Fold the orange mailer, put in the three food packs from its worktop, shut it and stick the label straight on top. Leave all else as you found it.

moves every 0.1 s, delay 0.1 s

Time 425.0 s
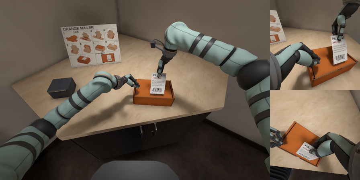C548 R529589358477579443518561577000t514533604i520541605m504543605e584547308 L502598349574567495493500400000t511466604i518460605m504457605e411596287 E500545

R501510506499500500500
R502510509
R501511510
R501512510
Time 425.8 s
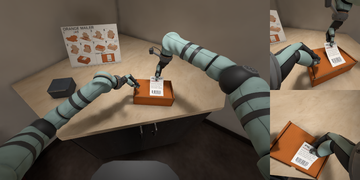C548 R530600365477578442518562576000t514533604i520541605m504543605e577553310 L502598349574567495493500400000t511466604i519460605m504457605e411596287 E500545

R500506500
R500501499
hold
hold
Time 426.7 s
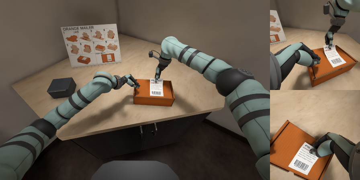C548 R530604366477578442518562576000t512534604i516541604m504543605e576555310 L502598349574567495493500400000t511466604i518460605m504457605e411596287 E500545

Rt505515494i502491496
hold
hold
L510501498500500501500
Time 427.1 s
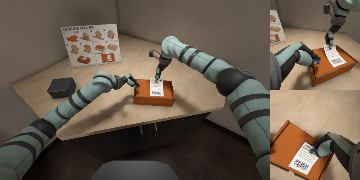C548 R530603366477578442518562576000t513534604i517541605m504543605e576555310 L501598349574567495493500400000t511466604i518460605m504457605e411596287 E500545

L524504496500500502500
L533506496501500502500
R500499498 L537506496501500502500
L536506495500500503500
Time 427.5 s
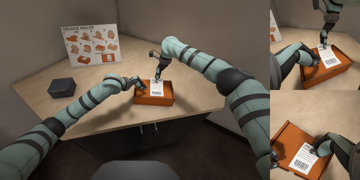C548 R530603366477578442518562576000t513534604i518541605m504543605e577555310 L513601348573569495493500400000t511466604i518460605m504457605e418597290 E500545

L535507495500501503500
L530507496501501502500
L522509496501500502500
L513510497
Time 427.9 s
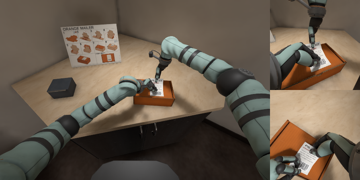C548 R530604366477578442518562576000t513534604i518541605m504543605e576555310 L527605347570572494492500400000t511466604i519460605m504457605e431598292 E500545

L504511498
L500508499
hold
hold
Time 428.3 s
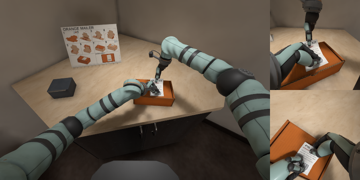C548 R530604366477578442518562576000t513534604i518541605m504543605e576555310 L529608347569572495492501400000t511466604i519460605m504458603e434599292 E500545

L499504499
Rt502514495
Rt501507498i499495498m500498499
Rt500499500i500501500m500501500
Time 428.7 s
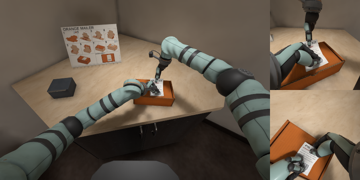C548 R530604366477578442518562576000t513534604i518541605m504543605e576555310 L529608347569572495492501400000t511466604i519459605m504458603e434599292 E500545

hold
Rt500498500i500502500m500502500
Rt500498500i500502500m500502500
Rt500497500i500504500m500503500
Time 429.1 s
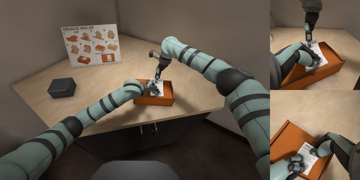C548 R530604366477578442518562576000t512532604i518543605m504545605e576555310 L529608347569572495492501400000t511466604i519459605m504458603e434599292 E500545

Rt500491500i500513500m500509500
Rt500488500i500519499m500513500
Rt500491500i500519499
Ri500515499
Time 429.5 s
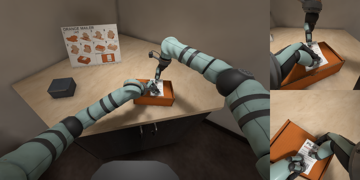C548 R529604365477578442517562576021t512522604i518556604m504556605e576555310 L529608347569572495492501400000t511466604i519459605m504457604e435599292 E500545

Ri500511499 L499504499t501496499
Ri500500501
Ri500494501m500502500 Li500501499
Ri500493501
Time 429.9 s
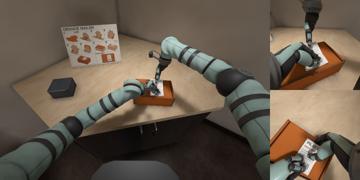C548 R530604366477578442518562576030t512519604i518566604m504559605e576555310 L529608347569572495492501400000t511465604i519459605m504458603e435599292 E500545

Ri500495501
hold
R500497500 Lt501495498i500499500
R500496501
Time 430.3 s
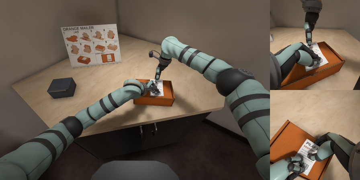C548 R530604366477578442518562576028t512519604i518560605m504560605e576555310 L529608347569572495492501400000t511466605i519460605m504458603e434599292 E500545

R499496501
hold
hold
R500499499
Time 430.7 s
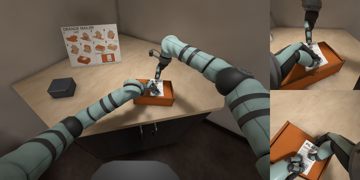C548 R530603366477578442518562576028t512519604i518559605m504560605e576554310 L529608347569572495492501400000t511466604i518460605m504458603e434599292 E500545

Lt501496499
hold
R500499500
hold
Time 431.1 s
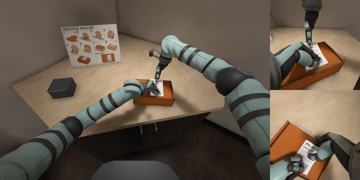C548 R530603366477578442518562576028t512519604i518559605m504560605e576554310 L529608347569572495492501400000t511466604i518460605m504458603e434599292 E500545

hold
R499499500
R500498505
R501497509
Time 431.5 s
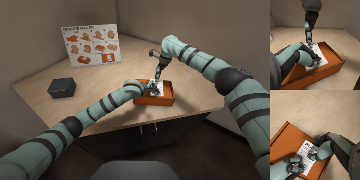C548 R530603367477578442518562576028t512519604i518559605m504560605e575555310 L529608347569572495492501400000t511466604i518460605m504458603e434599292 E500545

R501497511
R501497510
R501498505 Lt500496498
hold
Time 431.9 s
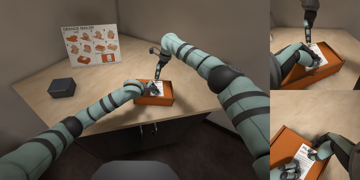C548 R530602372477578442517562576028t512519604i518559605m504560605e569553312 L529608347569572495492501400000t511466604i518460605m504459603e435599292 E500545

hold
Li500498500
R503497499
R516489496 L499498499
R530482492501500500500 L499493502
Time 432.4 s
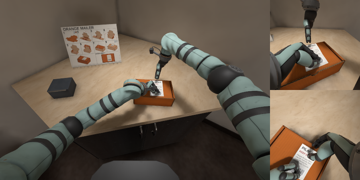C548 R531602372477578442518562576028t512519604i518559605m504560605e569553312 L529608347569572495492501400000t511466604i518460605m504458603e434599292 E500545

R535481487505500503500 L502492517
R535483482509500505500 L504496531
R534486479513501507500 L503504522
R532487477515501509500 L500508507t501496499
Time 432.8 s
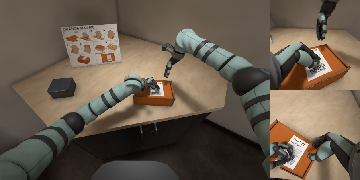C548 R545595367474582448516556581028t512519604i518559605m504560605e590552305 L530607354569572494492500400000t511466604i518460605m504458604e437595295 E500545

R530487475516500510500 L498506499
R530488475516501510500
R530489477515501509500 L498499499
R530490479515500509500 L499494503
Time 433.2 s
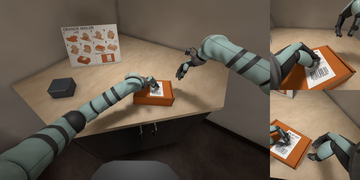C548 R561590357460588473510534594028t512519604i518559605m504560605e618554282 L530608357569572495492501400000t511466604i518460605m504458603e437595296 E500545

R530490478516500509500 L500493519
R530489476516501510500 L501496531
R530489475516501510500e521491446 L500503522
R528490477515500508500 L499508506
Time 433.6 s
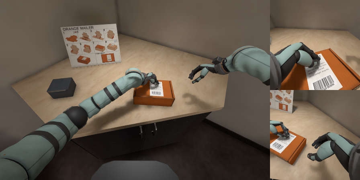C548 R574586348448585495508511599028t512519604i518559605m504560605e630551257 L531607366569572494492500400000t511466604i518460605m504457604e441589299 E500545

R516493486509500505500 L498507499
R504497496 L498505499
L498500500
R499500502500500500500 L500494500
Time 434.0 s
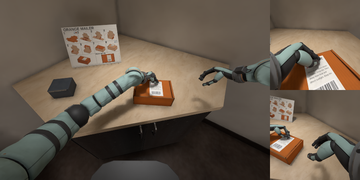C548 R580583344443582505508500600028t512519604i518559605m504560605e632548251 L531607367569572495492501400000t511466604i518460605m504457604e441590301 E500545

L510493498
L520496496
L515504496
L504508497
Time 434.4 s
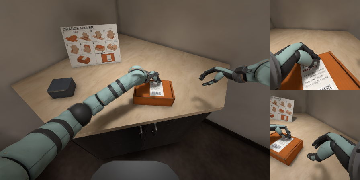C548 R580584344443582505508500600028t512519604i518559605m504560605e632548249 L535606366569572495492500400000t511466604i518460605m504457604e445588300 E500545

L499507498e500500500
L498505499
L498500499i501499500
L498494496
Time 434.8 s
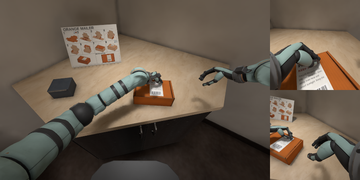C548 R580584344443582505508500600028t512519604i518559605m504560605e632548251 L537607367570572495492501400000t511466604i518460605m504458603e446588301 E500545

L497494481
L496498467e482509495
L496504474e485505498
L497509489e495503498
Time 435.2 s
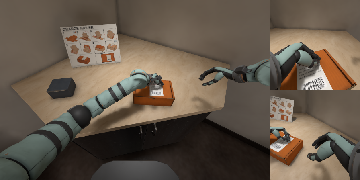C548 R580584344443582504508500600028t512519604i518559605m504560605e632548249 L536606359569572495493500400000t511466604i519460605m504457604e441590298 E500545

L499507497
L499505499
L499500499t501496499
L499494496
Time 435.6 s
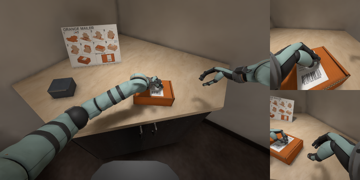C548 R580584344443582505508500600028t512519604i518559605m504560605e632548250 L536608357570572495492501400000t511466604i519460605m504457604e440591299 E500545

L497494480
R498497498 L496498466
L497504474
L498509490
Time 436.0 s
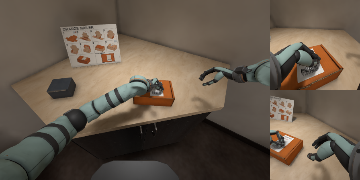C548 R580584344443582504508500600028t512519604i518559605m504560605e632548249 L535607349569572495493500400000t511466604i519460605m504457604e438594295 E500545

L499507498
L499505500
L499499500
L495493500
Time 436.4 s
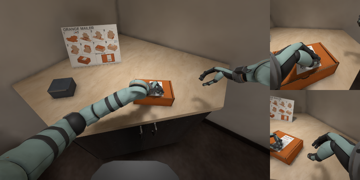C548 R580584344443582505508500600028t512519604i518559605m504560605e632548250 L535608347569572495492501400000t511466604i519460605m504458603e437596295 E500545

L476493501
L459497502
L468504501
L488509499i500499500
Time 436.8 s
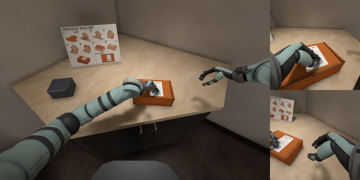C548 R580584344443582504508500600028t512519604i518559605m504560605e631548250 L526607347569572495493500400000t511466604i519460605m504457604e429596293 E500545

L499507499
hold
L500499500
L500493502
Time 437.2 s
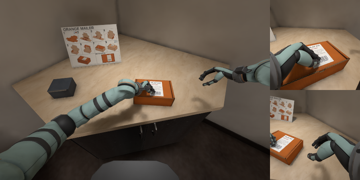C548 R580584344443582505508500600028t512519604i518559605m504560605e632548250 L523608348569572495492501400000t511466604i519460605m504458603e427597293 E500545

L501492518
L502496531
L501503523
L500508507
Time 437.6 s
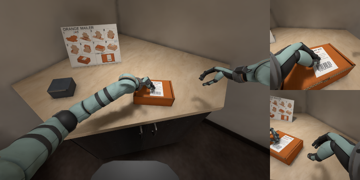C548 R580584344443582505508500600028t512519604i518559605m504560605e632548250 L524607355569572494492500400000t511466604i519460605m504457604e430593296 E500545

L499507500
L498505498
L498499499
L499494503
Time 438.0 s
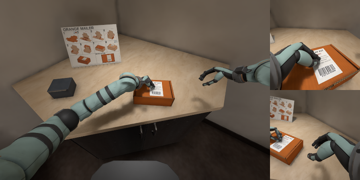C548 R580584344443582505508500600028t512519604i518559605m504560605e632548251 L524608358569572495492501400000t511466604i519460605m504458603e430593297 E500545

L501493518
L502496531
L501503522
L500508506
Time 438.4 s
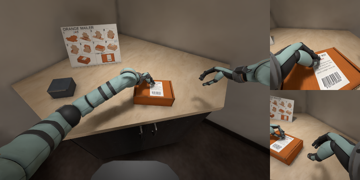C548 R580584344443582505508500600028t512519604i518559605m504560605e632548250 L525607366569572494492500400000t511466604i519460605m504457604e434588300 E500545

L499506499
Li500498500
L498499499
L498494500
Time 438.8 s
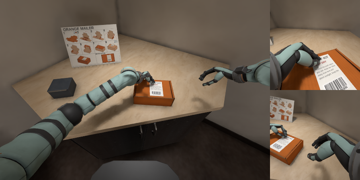C548 R580583344443582505508500600028t512519604i518559605m504560605e632548251 L525607368570572495492501400000t511466604i519460605m504458603e435588301 E500545

L499493500
hold
L499497497
hold
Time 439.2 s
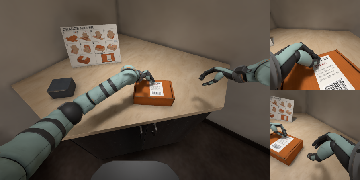C548 R580584344443582504508500600028t512519604i518559605m504560605e632548249 L525606367569572495492500400000t511466604i518460605m504457604e434587300 E500545

hold
hold
hold
R498498499
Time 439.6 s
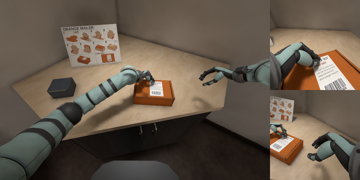C548 R580584344443582505508500600028t512519604i518559605m504560605e632548250 L525606367569572495492500400000t511466604i518460605m504457604e434588301 E500545

hold
hold
hold
L493488497t500499499i501496501m500498501
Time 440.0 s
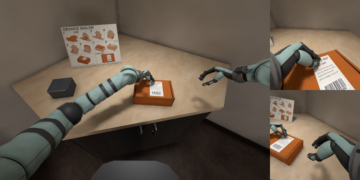C548 R580583344443582505508500600028t512519604i518559605m504560605e632548250 L525606367569572495492500400000t511466604i518460605m504457604e434588301 E500545

L485478494t500508500i501488502m499490501
L474479490t500518500i503478502m499484501
L465483486t501520500i501477500m500485500
L461485484t501514500m500488500
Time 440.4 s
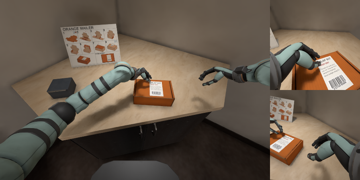C548 R580584344443582504508500600028t512519604i518559605m504560605e632548250 L516599364569572495493500400018t511477604i520446608m503446605e428587300 E500545

L459486484i498492498
L460487483t501502500
L461487484i499500500
L460487484t500499500
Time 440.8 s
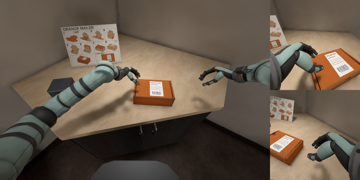C548 R580583344443582505508500600028t512519604i518559605m504560605e632548250 L497592356569572495493501400038t512486604i518435605m503437605e408586294 E500545

L460487484
L460487484t500499501i499501500
L462488485
L476492490
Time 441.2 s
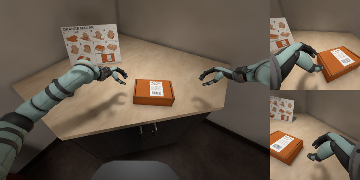C548 R580583344443582505508500600028t512519604i518559605m504560605e632548250 L482588350569572495493501400037t512486604i518436605m503437605e396583288 E500545

hold
hold
hold
hold
